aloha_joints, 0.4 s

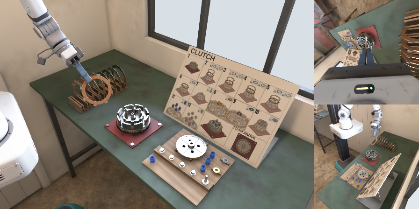R joints -41 28 133 -58 48 95, 416 120 192, 31 -58 -76, 15 81 -56, 2. Torso joints 591. Camera 188 -643 672, 45 64 -62, 82 -57 1
[-0.715, 0.487, 2.313, -1.021, 0.845, 1.661, 0.02, 0.591]

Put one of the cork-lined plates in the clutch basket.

[-0.682, 0.516, 2.454, -1.474, 0.838, 1.456, 0.00, 0.590]
